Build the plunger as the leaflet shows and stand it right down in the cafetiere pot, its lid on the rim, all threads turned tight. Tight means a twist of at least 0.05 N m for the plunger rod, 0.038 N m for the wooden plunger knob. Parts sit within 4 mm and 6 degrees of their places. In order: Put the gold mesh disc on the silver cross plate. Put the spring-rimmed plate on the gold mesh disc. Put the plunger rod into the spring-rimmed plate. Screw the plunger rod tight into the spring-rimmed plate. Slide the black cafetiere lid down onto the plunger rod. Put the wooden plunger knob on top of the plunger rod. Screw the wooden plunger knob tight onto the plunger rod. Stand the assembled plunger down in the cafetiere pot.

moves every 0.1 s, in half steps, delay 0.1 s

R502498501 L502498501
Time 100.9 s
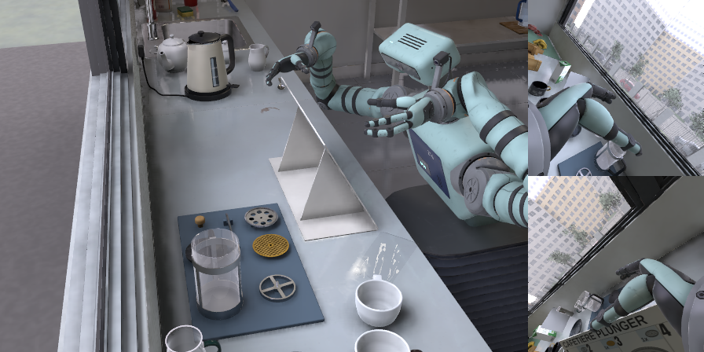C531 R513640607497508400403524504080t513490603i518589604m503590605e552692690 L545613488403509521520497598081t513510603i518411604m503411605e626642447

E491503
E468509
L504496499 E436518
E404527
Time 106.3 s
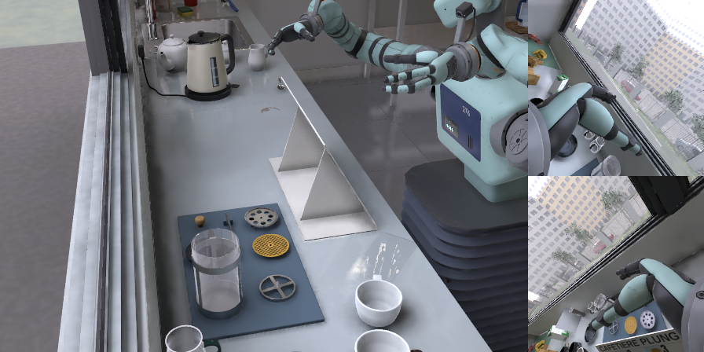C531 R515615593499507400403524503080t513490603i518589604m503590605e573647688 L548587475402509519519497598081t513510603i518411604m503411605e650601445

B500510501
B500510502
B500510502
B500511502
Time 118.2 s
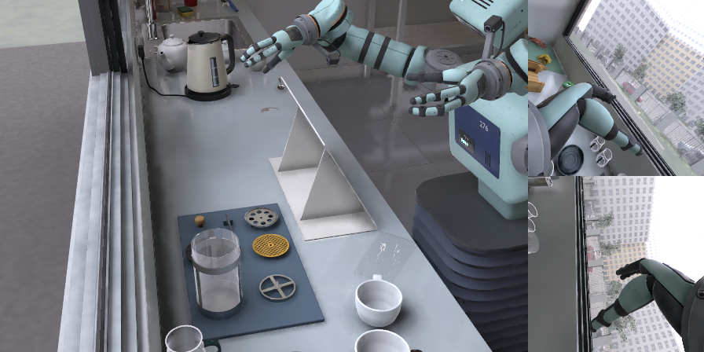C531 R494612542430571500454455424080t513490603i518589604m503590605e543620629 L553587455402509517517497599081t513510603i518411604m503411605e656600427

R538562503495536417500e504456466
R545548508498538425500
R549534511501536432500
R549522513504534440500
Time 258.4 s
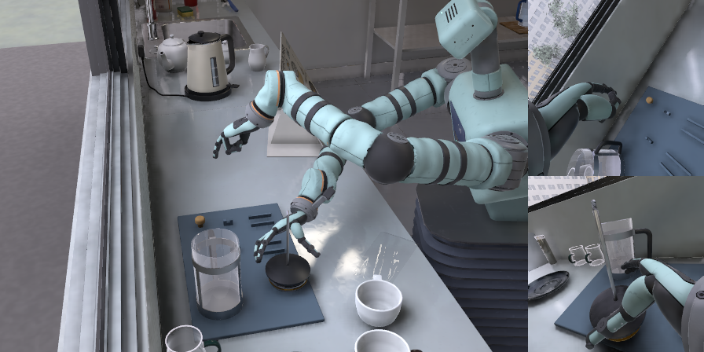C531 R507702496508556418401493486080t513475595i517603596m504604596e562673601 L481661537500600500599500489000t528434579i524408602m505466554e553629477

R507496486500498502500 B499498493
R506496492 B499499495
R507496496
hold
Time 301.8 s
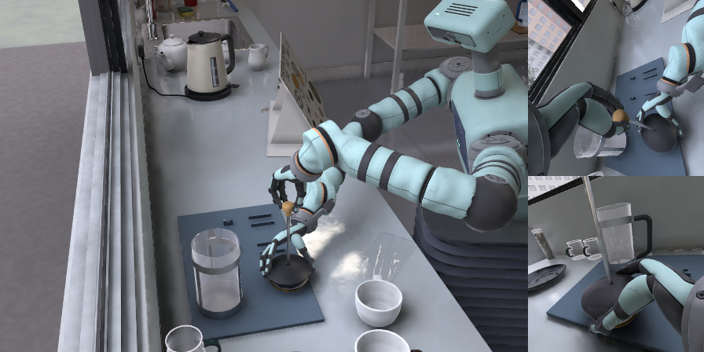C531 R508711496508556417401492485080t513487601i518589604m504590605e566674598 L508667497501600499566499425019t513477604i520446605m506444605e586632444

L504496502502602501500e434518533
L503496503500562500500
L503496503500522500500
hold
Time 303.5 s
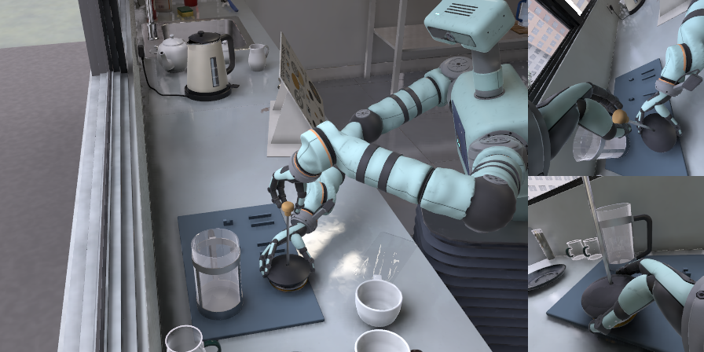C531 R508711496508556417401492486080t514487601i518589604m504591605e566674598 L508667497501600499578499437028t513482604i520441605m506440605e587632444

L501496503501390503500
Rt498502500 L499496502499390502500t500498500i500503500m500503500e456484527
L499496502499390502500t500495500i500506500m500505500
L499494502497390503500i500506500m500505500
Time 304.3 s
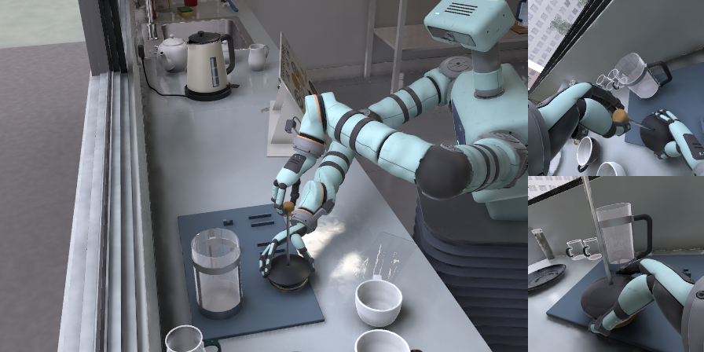C531 R508711496508556417401492485080t514487601i518589604m504590605e566674597 L507667497500600501556499583022t513478604i521445606m506442606e570623459

L504496502498542499500t501489497i499508498m499508497
L504496502498586499500t501487496
L504496502500604500500m500507498
L504496502500608500500
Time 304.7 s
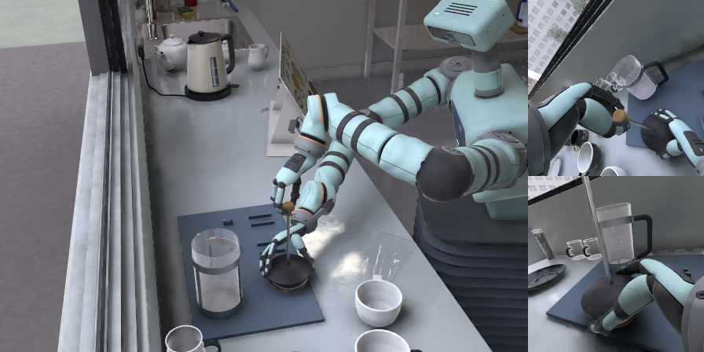C531 R508711496508556417401492485080t514487601i518589604m504590605e566674597 L507667497500600500575500566019t513477604i520446605m505444605e573627454

L504496502500610500500
L504496502502610501500
L504496502502610501500
L504496502502610501500
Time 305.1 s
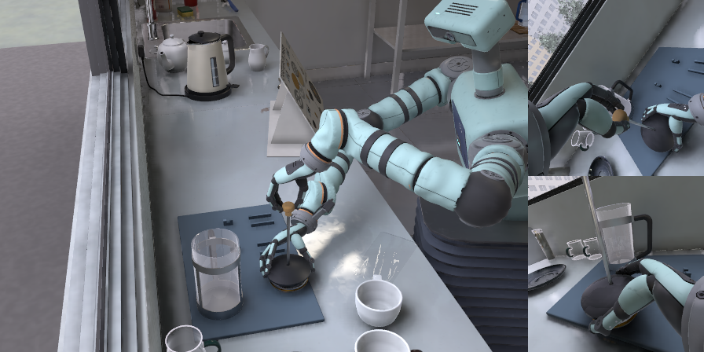C531 R508711496508556417401492485080t514487601i518589604m504590605e566674598 L508667497501600499599499489019t513477604i520447605m505444605e586631445

L502496501502610501500
L502496501503608499500e463510515
L502496501503608499500
L501496503502602501500
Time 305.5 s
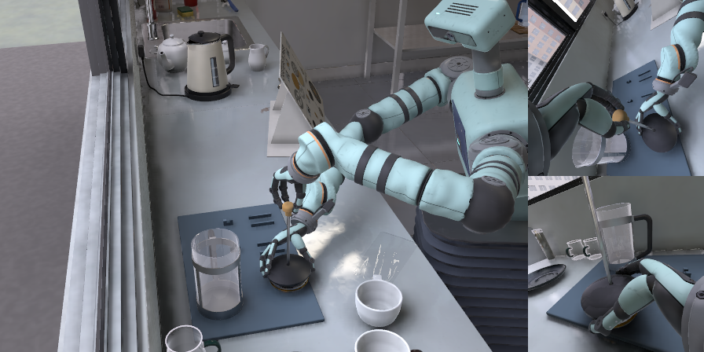C531 R508711496508556417401492485080t514487601i518589604m504590605e566674598 L508667497500600499558499419019t513477604i520447605m505444605e584633445

L501496503502564501500
L501496503500522500500
hold
hold
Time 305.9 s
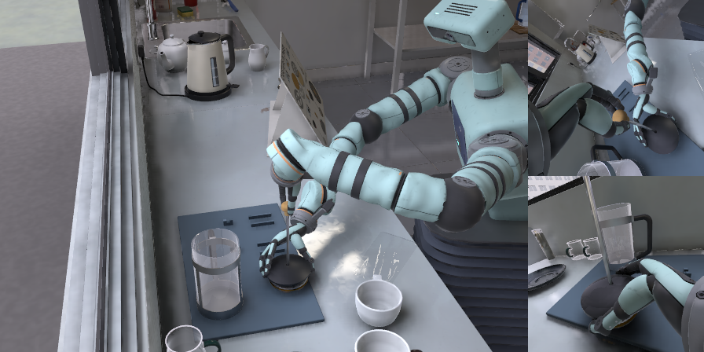C531 R507711496508556417401492485080t514487601i518589604m504590605e566674598 L508667497499600501513501401019t513477604i520447605m505444605e576636449

L503496503500498500500t500494499i499503500m500503499
L503496503500496500500t499500500i500501500m500501500
L504496502498496499500t500501500i500499500m500499500
L502496501498488499500t500501500i500498500m500498500
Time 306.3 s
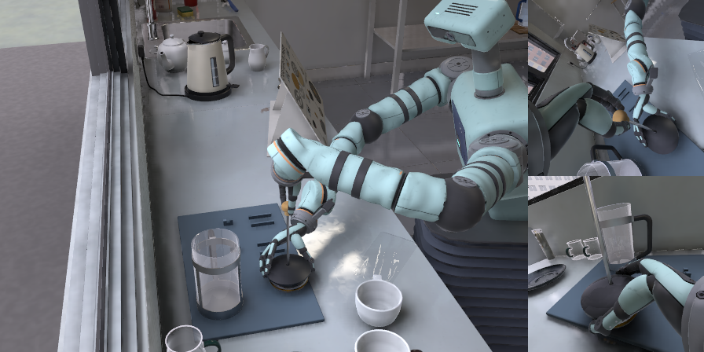C531 R508711496508556417401492485080t514487601i518589604m504590605e566674598 L508667497499600500514501401020t513478604i520447605m505444606e576636449

L501498503500454500500t500501500i500497500m500497500
L501498503500418500500t500502500i500497500m500497500
L504496502500400500500t500503500i500497500m500497500
L504496502499394502500
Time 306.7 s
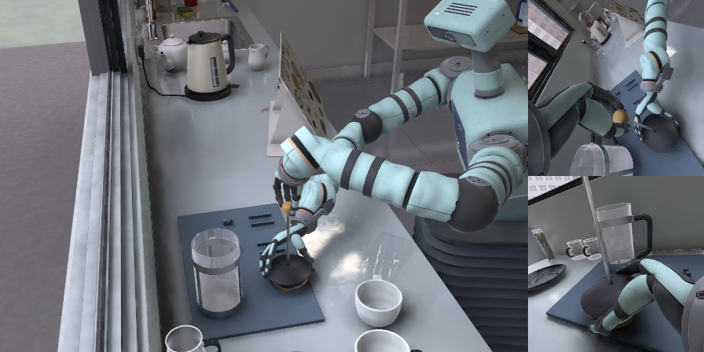C531 R508711496508556417401492485080t514487601i518589604m504590605e566674598 L508667497501600499547499412025t513481604i520444605m505441606e582634446

L501496503501392503500t500501500i500497500
L500496504501390503500i500497500
L500494504499390502500
L499494502499390502500t500497500i500504500m500503500
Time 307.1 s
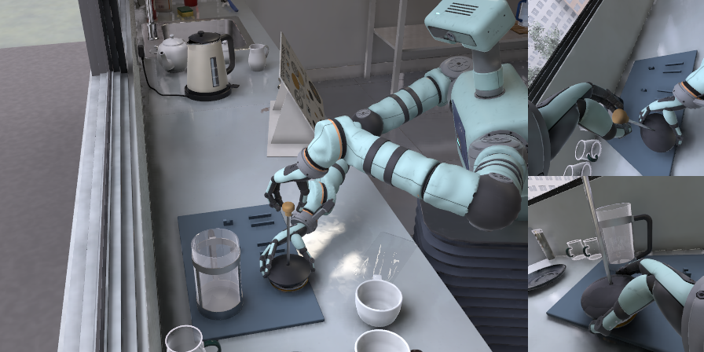C531 R508711496508556417401492485080t513487601i518589604m504590605e566674598 L508668497501600500597499474030t513482604i520441605m505439606e587631444

L499496502499392502500t500495500i500505500m500506500e440486539
L499494502497392501500t500495500i500506500
L502494501496390500500t500496500i499506500m500506500
L502494501496398500500t500498500i499506500m500501499
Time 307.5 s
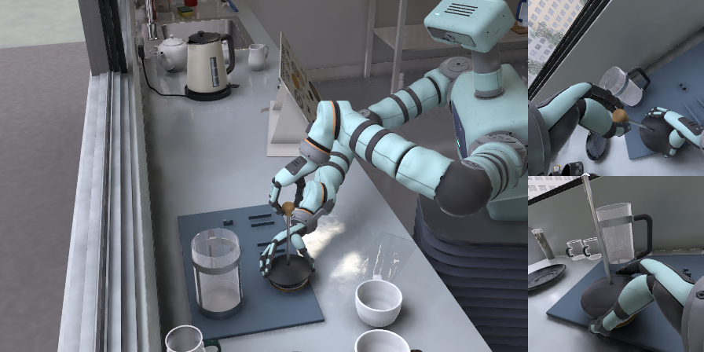C531 R508711496508556417401492485080t513487601i518589604m504590605e565674598 L507668497501600502584498555022t513479604i521444605m505443606e576628452

L501494503496440500500t500498499i499502499m500503498
L503494503497490501500t501492498i499503499m500505498
L504496502500542500500t501488497i499505498m500507498
Rt500503501 L504496502500584500500t501490498i499505499m500505499
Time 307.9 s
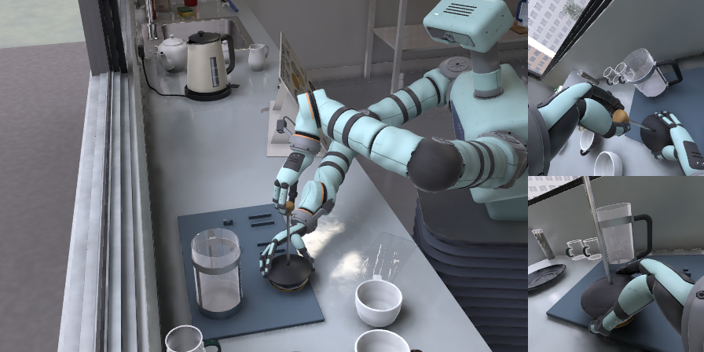C531 R508711496508556417401492485080t513487601i518589604m504590605e566674598 L507667497500600500552500586021t513478604i520446606m505444605e569623460

L504496502500604500500i499505498m500506498
L504496502500608500500t500490497i499506498
L504496502499610502500t501488497m500507497
L504496502500610500500i499507498
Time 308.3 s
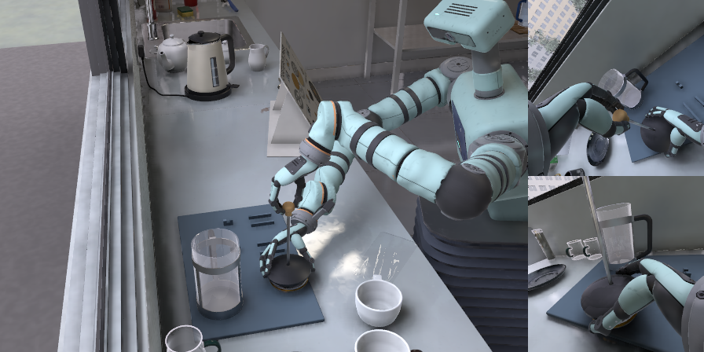C531 R508711496508556417401492485080t514487601i518589604m504590605e566674598 L507667497501600500595499530019t513477604i520446605m505444606e580630449

L504496502502610501500
L504496502502610501500e514502493
L502496501502608501500
L501496503503608499500
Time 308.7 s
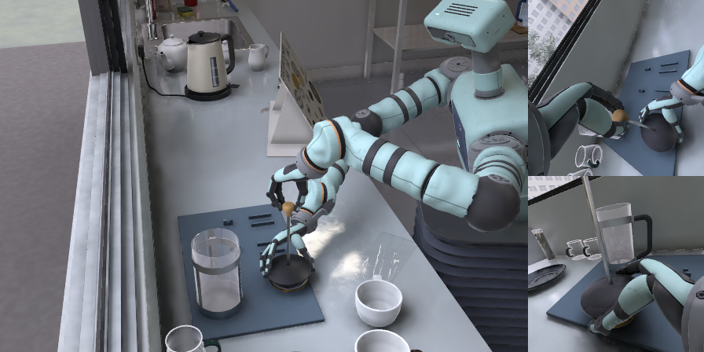C531 R508711496508556417401492485080t514487601i518589604m504590605e566674598 L508667497500600499586499449019t513477604i520446605m505445605e588632444

L502494501503610499500
L502494501502602501500
L503496503502562501500
L503494503500522500500
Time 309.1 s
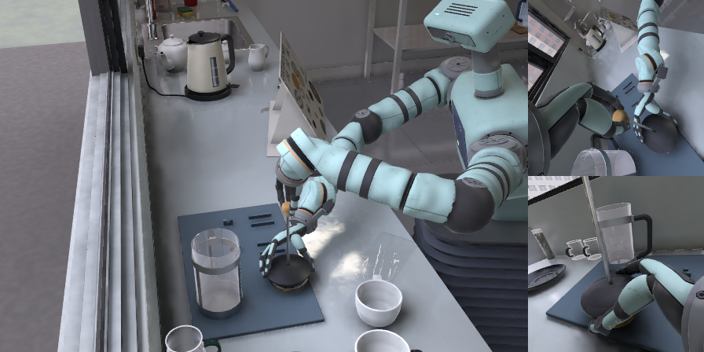C531 R507711496508556417401492485080t514487601i518589604m504590605e566674598 L508667497500600500522500402019t513477604i520447605m505445605e577636448

hold
hold
hold
Lt500487496i500506498
hold
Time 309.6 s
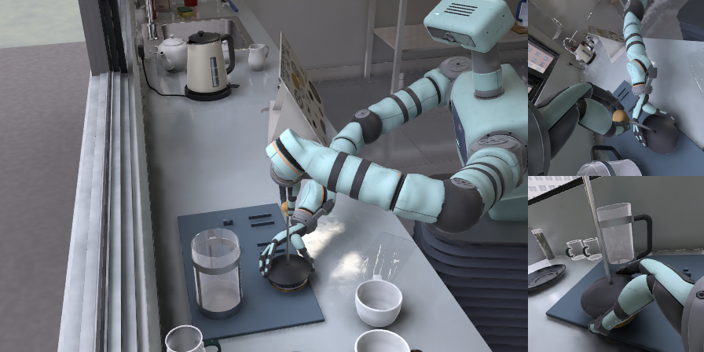C531 R507711496508556417401492486080t514487601i518589604m504590605e566674598 L508667497500600500512500401019t513477604i520447605m505445605e575636449

L503494503
Rt498503501
hold
hold
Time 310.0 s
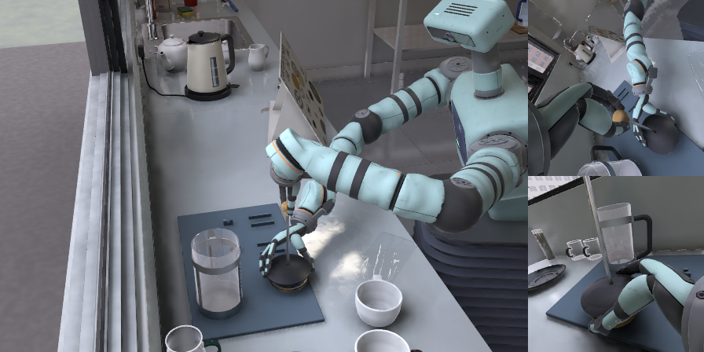C531 R507711496508556417401492486080t514487601i518589604m504590605e566674598 L508667497500600500512500401019t512477604i521447605m506445605e575636449

L504494502500498500500t500493498i499502499m500503499
L504494502500496500500t501500500i499500500m500501500
L503494503500496500500t500501500i500499500m500499500
L503496503500488500500t500501500i500498500m500498500
L504496502500454500500t500501500i501497500m500497500
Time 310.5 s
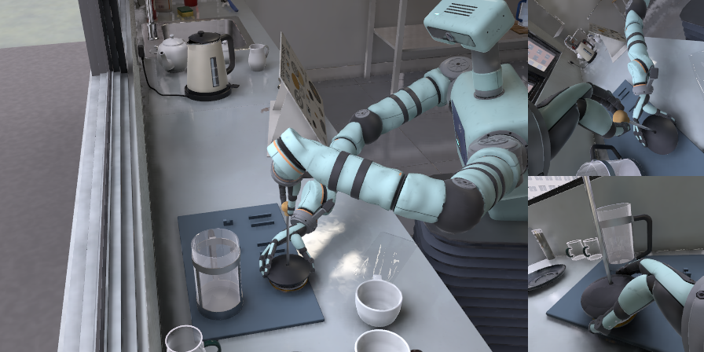C531 R507711496508556417401492486080t514487601i518589604m504590605e566674598 L508667497500600500515500401022t512479604i520446605m506444606e576636449

L504496502498418499500t500502500i500497500m500497500
L504496502497400501500t501503500i500496500m500497500
L501496503499394502500i500496500
L501496503501392503500t501501500
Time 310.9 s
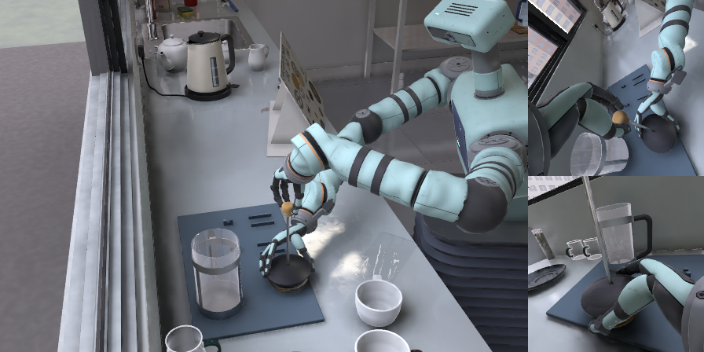C531 R508711496508556417401492485080t514487601i518589604m504590605e566674598 L508667497501600499564499423027t512482604i521443605m506441606e585633445

L501498503501392503500i500498500
L499496502499392502500i499499500
L499496502499390502500t500496500i499502500m500504500e453486528
L499496502497390501500t500495500i499504500m500506499
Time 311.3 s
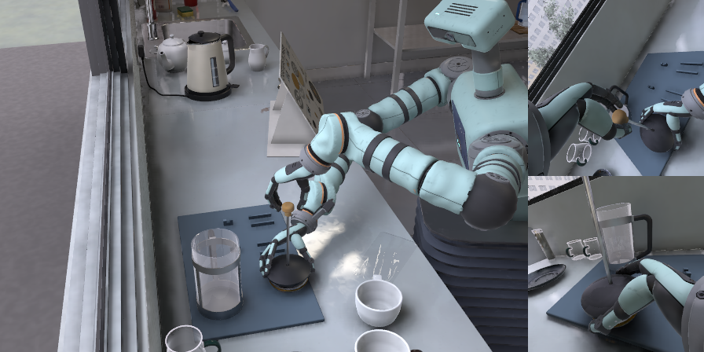C531 R508711496508556417401492485080t514487601i518589604m504591605e566674598 L508667497501600501600499495030t513483604i521440605m506440606e585631445

L502494501497390501500t500495500
L502496501497390501500t500496500i500504500m500501499
L501496503496400500500t500496500i500504500
L501494503496440500500t499500500i500499500m500501500
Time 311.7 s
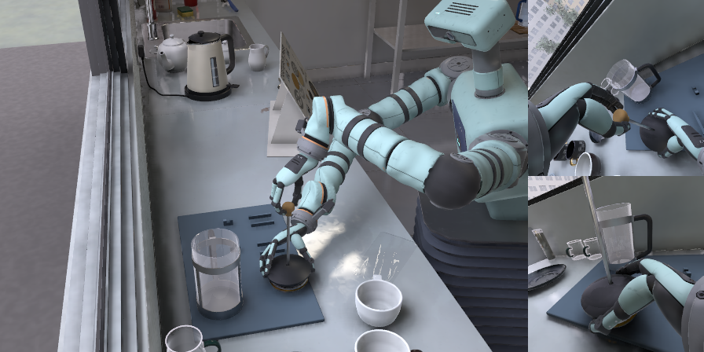C531 R508711496508556417401492485080t514487601i518589604m504591605e566674597 L507667497500600502570499571022t513478604i520443605m506442605e572626455

L502494501496490500500t500496499i500501499m499505499
L504496500498542499500t501491498i499504499m499507498
L504498502501584498500t501490497i499505499m499507498
L504498502500604500500t501490497i499505499m500507498
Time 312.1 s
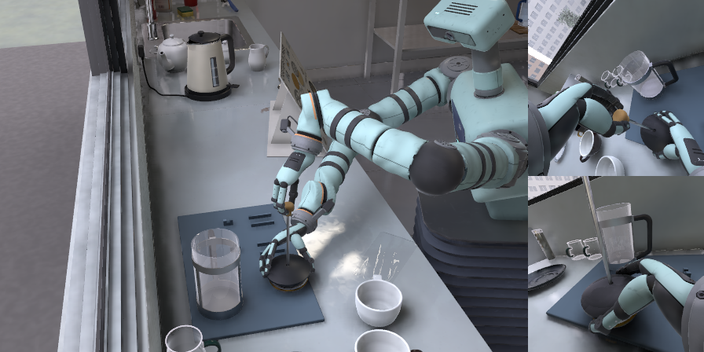C531 R508711496508556417401492485080t514487601i518589604m504591605e566674597 L507667497500600500562500579020t513476604i520444605m505443605e570625458

L504496502500608500500t501489497i499505499
L504496502500610500500
L504496502502612501500t500489497
L504496502502610501500
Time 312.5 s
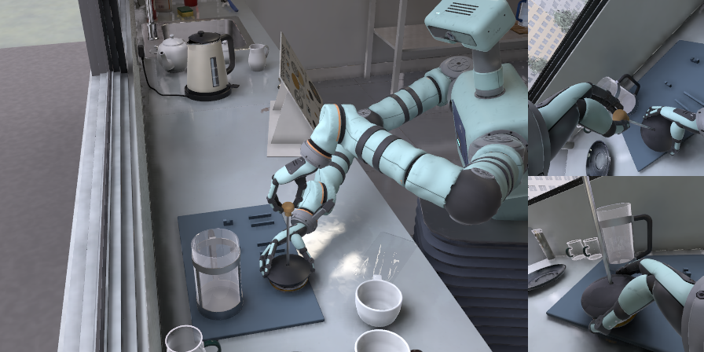C531 R508711496508556417401492485080t514487601i518589604m504591605e566674597 L508667497501600500600499510019t513476604i519445605m505443605e583631446

L502498501502610501500
L502496501502608501500
Rt498502500i497495502 L502496501502608501500e463512515
L501496503503610499500
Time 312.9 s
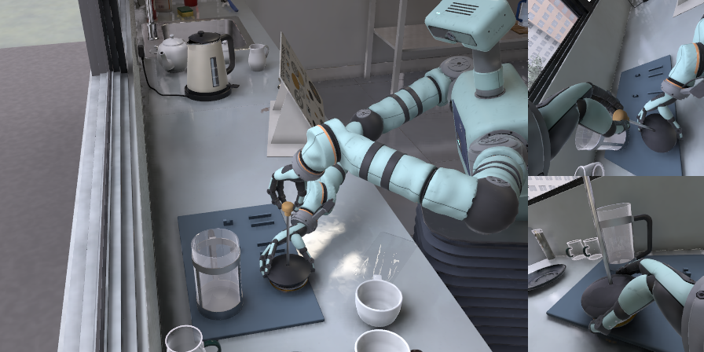C531 R508711496508556417401492485080t514487601i518589604m504591605e566674597 L508667497500600499574499432019t514476604i519445605m505443605e586633444

L501496503500602500500
L503496503500564500500
Lt497489497i500504499
L503496503500504500500
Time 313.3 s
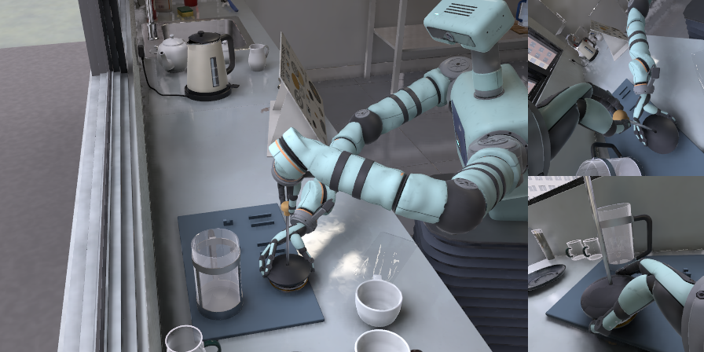C531 R507711496508556417401492486080t513487601i518588605m504590605e566674598 L508667497500600500514500401018t515476604i519446605m505444605e576636449

hold
hold
Lt496489497
L504498502
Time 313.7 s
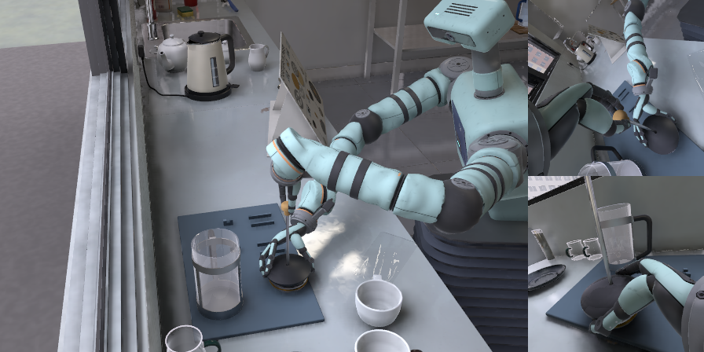C531 R507711496508556417401492486080t513487601i518588605m504590605e566674598 L508667497500600501512501401018t515476604i520446605m505444605e575637449

L504498502500498500500t498494499i500502500m500503499
Rt500503501 Lt501500500i500499500m500501500
L501498503498496499500t501501500m500499500
L501498503498496499500t500501500i500498500m500498500
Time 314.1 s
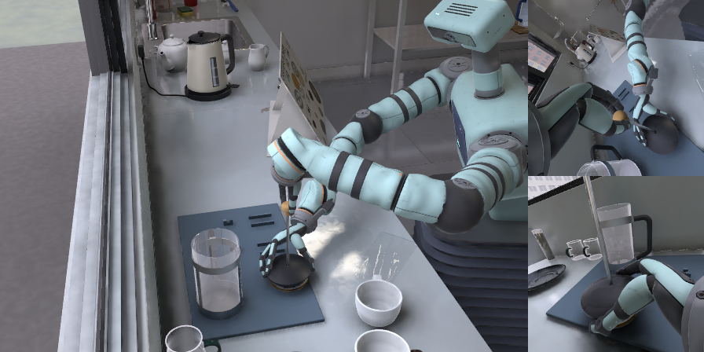C531 R507711496508556417401492486080t513487601i518588605m504590605e566674598 L508667497500600500514500401020t515477605i520445605m505444605e576637449

L503496503500474500500t500501500i500497500m500497500
L504496502500434500500t500502500i500496500m500496500
L502496501500406500500t500502499
L502496501499396502500t500502499i500498500
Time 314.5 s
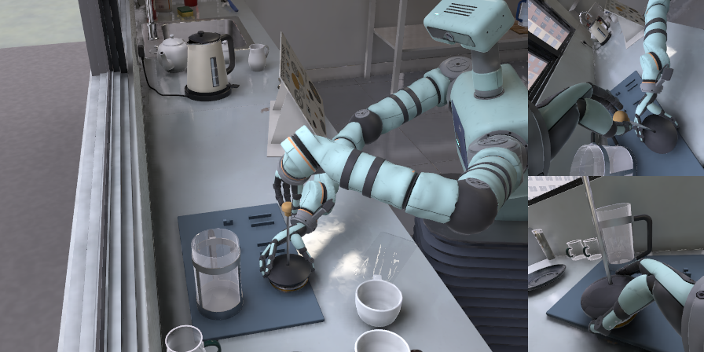C531 R507711496508556417401492485080t514487601i518588605m504590605e566674598 L508667497501600499547499412026t515480605i520442605m505440605e580635447

L501496503499392502500t499502500i500498500
L501496503501392503500t498501500
L501496503501392503500
L501496503499390502500
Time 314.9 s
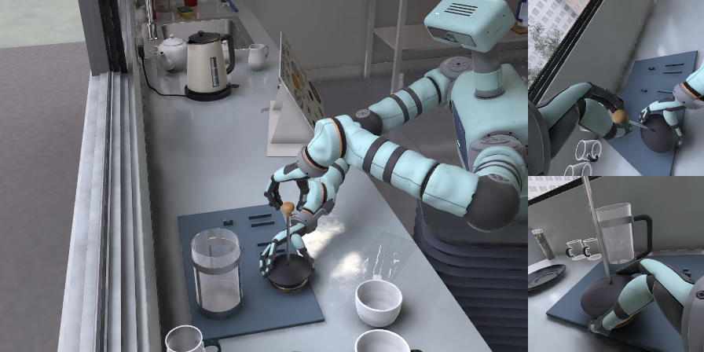C531 R508711496508556417401492485080t514487601i518588605m504590605e566674598 L508667497501600500597499474030t514482604i520440605m505439605e587632444

L499496502497390501500t499496500i500504500m500505500e444486535
L500496500497390501500
L500494500497390501500t499496500i500504500m500505500
L499494502497392501500t500496500i500504500m500500499
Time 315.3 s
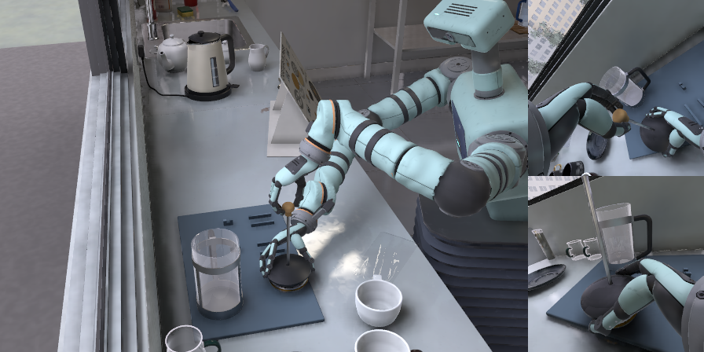C531 R508711496508556417401492485080t514487601i518588605m504590605e565674598 L508667497501600502583498555024t513479604i520443605m505442606e577629450

L501494503496418500500i500504500
L504494502496464500500t500501500i500499500m500502499
L504496500497516501500t500496499i500501499m500505499
L504496500498566499500t501491497i499504498m500508498
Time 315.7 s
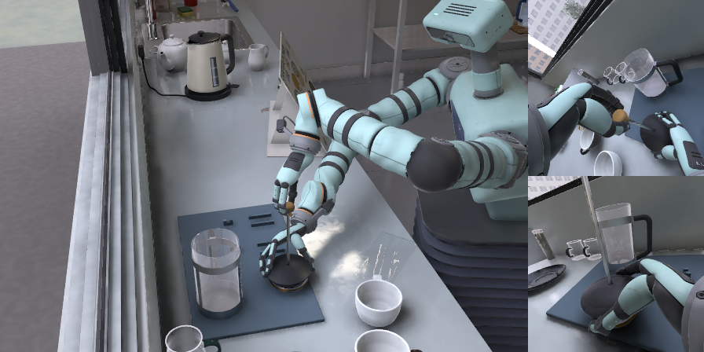C531 R507711496508555417401492485080t514487601i518588605m504590605e566674598 L507667497500600500552500586022t513478604i520444605m505442605e568623460

L504496502500596500500t501487497i499506499m500508498
L503496503500608500500
L503496503500610500500t498489497
L503498503500610500500
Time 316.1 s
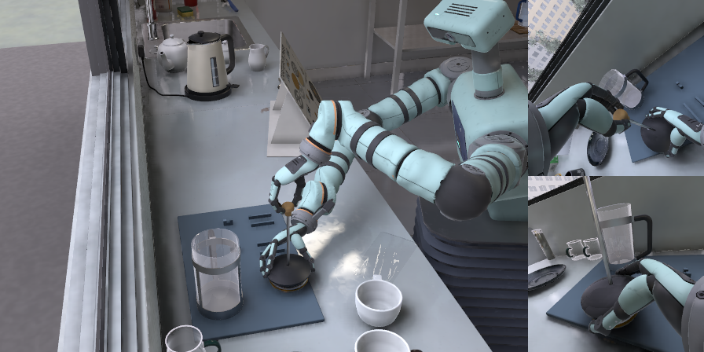C531 R508711496507556417401492486080t514487601i518588605m504590605e566674598 L508667497501600500595499530018t516475604i520445605m505444605e578630450

L504498502502610501500t496490497i500506498
L502496501502610501500
L502496501502610501500
Rt497503501i498496501 L503496499503610499500t496489497m500509497e475510509
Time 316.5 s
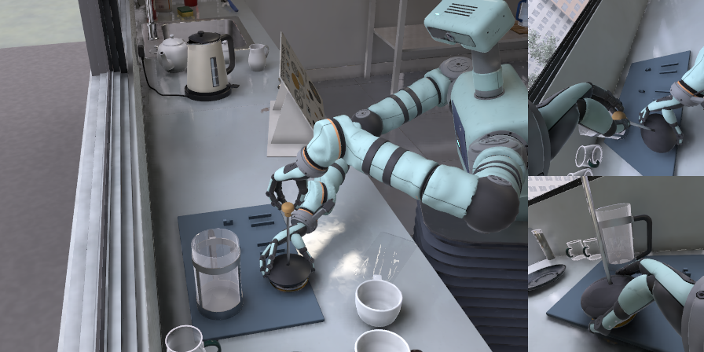C531 R508711496508556417401492486080t515487601i518588605m504590605e566674598 L508667497500600499586499449015t515474604i520449604m505444605e587632444

L500496500503610499500
L499498502502610501500t497493498i499501500
L501498503502586501500t501494498i499502500m500504499
L501496503503540499500i500503500
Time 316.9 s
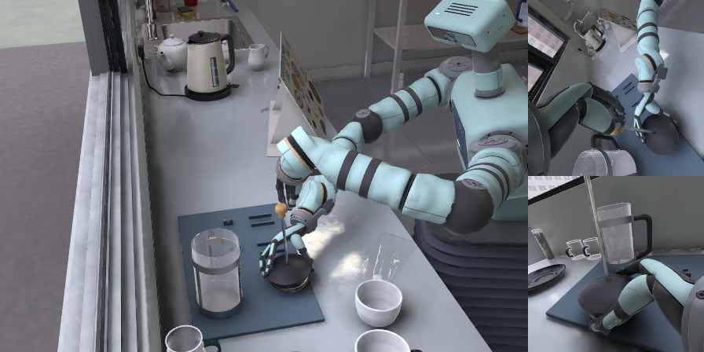C531 R507711496508556417401492486080t513489602i518588604m503589605e566674598 L508667497500600500523500403002t512465601i519451603m505451603e579636447

L504496502500510500500m500502500
Lt500500501
Lt499504502i500499501m500500501
Rt499501500 Lt499505502
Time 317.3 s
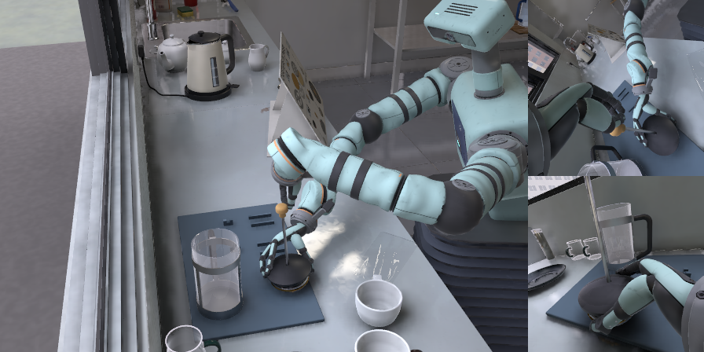C531 R507711496508556417401492486080t513489602i518588605m503589605e566674598 L508667497499600500513500401000t514463601i520453604m505453603e576637449

Lt499503502
L502500501t499501501i500501500m500501500
Lt499499500i500502500m500502500
Lt500497499i500503499m500503499
L501496503t499498500m500502500
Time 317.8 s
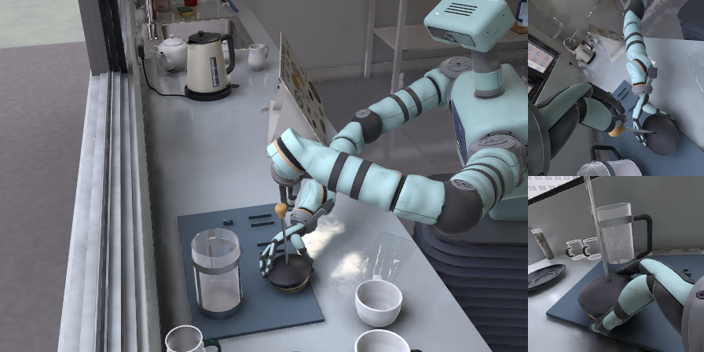C531 R507711496508556417401492486080t513488601i518588605m503589605e566674598 L508667497500600500513500401000t514465603i519453604m505453604e575637449

Lt499501500i500501500m500501500
Li500499500
Lt499507501i500494501m500495501
Lt499518503i501484502m501484502
Lt499525502i500480501m500479501
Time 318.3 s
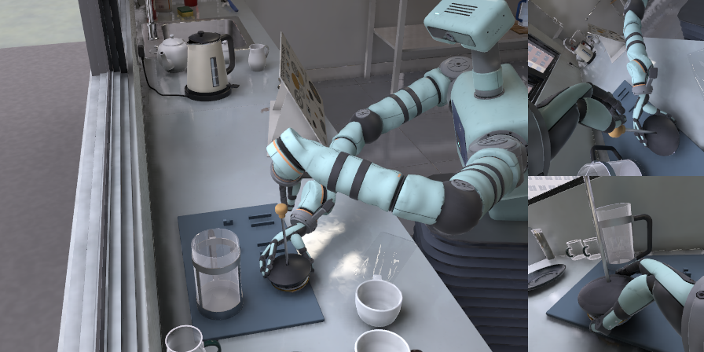C531 R507711496508556417401492486080t513488601i518588605m503589605e566674598 L508667497500600500513500401003t514467603i520451605m505452605e575637449

L502498501t498523501i500483500m500482500
Rt500501500 Lt498517499
Lt499506500
Lt500501500
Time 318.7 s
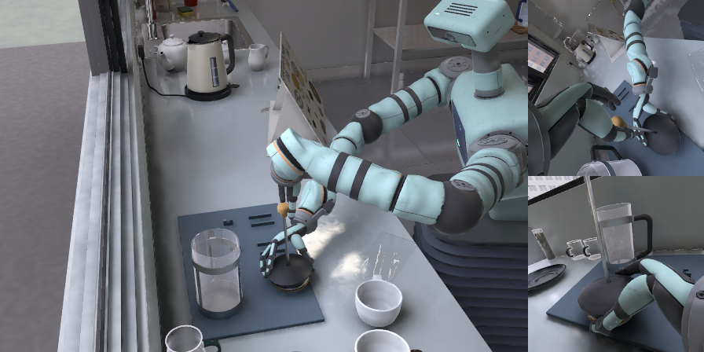C531 R508711496508556417401492485080t513488601i518588605m504589605e566674598 L508667497500600500513500401048t513492604i520431605m505431605e575637449

hold
L501496498
L500496496
Rt501502501
hold
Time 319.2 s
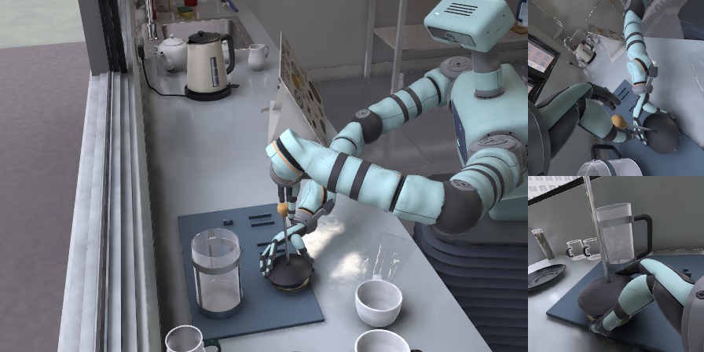C531 R508711496508556417401492485080t513488601i518587605m504589605e566674598 L507667496500600500513500401048t513491605i520431605m505431605e575637449

L502496501
hold
Rt502501501i498497501m501498500
Rt499501500i499499500m500499500
Rt499500500i500501500m500501500
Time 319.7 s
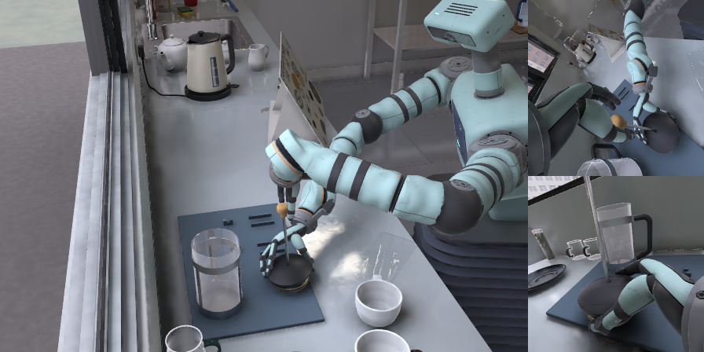C531 R508711496508556417401492485080t514488601i518588605m504589605e566674598 L507667496500600500513500401048t513491605i520431605m505431605e575637449

Rt499499499i500501500m500501500
Rt499498499i500502499m500502499
Rt500497499i499503499m500502499
Rt500495498i499507496m500507496
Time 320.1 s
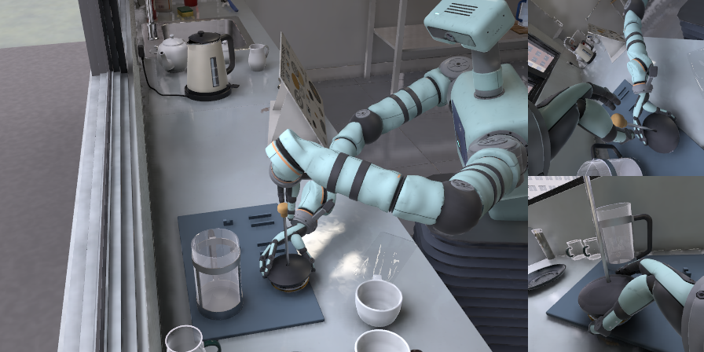C531 R508711496508556417401492485080t513486600i519589604m503591605e566674598 L507667496500600500513500401048t513491605i520431605m505431605e575637449

Rt499494497i499510494m500508496
Rt500495497i500508495
Rt500498499i500506496
Rt500501501i500504497
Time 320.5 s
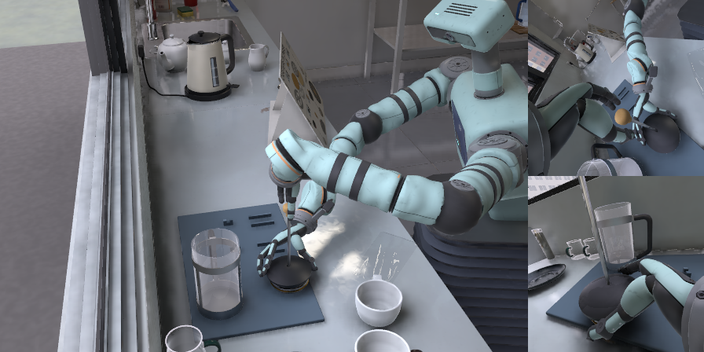C531 R508711496508556417401492485080t513480598i518596601m503598601e566674598 L507667496500600500513500401048t513491605i520431605m505431605e575637449

hold
hold
R506494501
R508494497 L504498502500498500500t500499500
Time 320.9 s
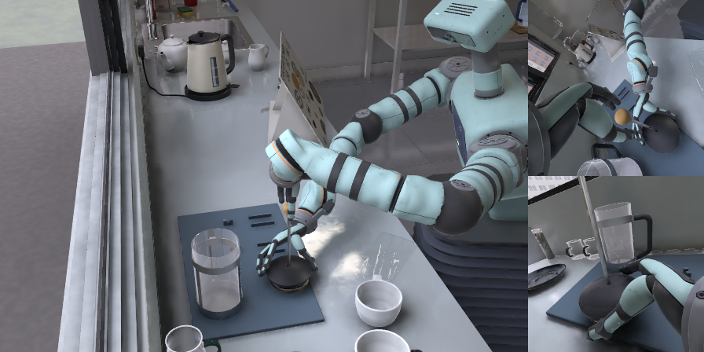C531 R508711496508556417401492485080t513481599i518597601m503599600e566674598 L507667496500600500513500401048t513491605i520431605m505431605e575637449

R508494497 L504498502500480500500t500495500i500502500m500502500
R508494497t500503501i500494502m500496502 L504496502500460500500t500498500
Rt500508505i500484505m500490505 L504494502500440500500t500496500i500502500
Rt500511506i500482504m500487505 L504496502500426500500t500501500
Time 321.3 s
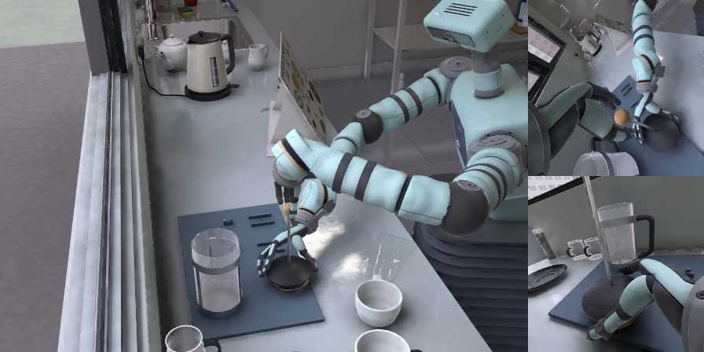C531 R508710495508556417401492485080t513481599i518595602m503598601e566673596 L507667496500600500528500404044t513489605i520432605m505432605e578636447

Rt500504502i500491501m500487502 L504496502500420500500t500501500
Rt500506502i499500500m501499500 L504496502500416500500t500501500
Rt500512504i498500501m501498500 L501496503499416502500
Rt500519506i498496502 L501496503499418502500
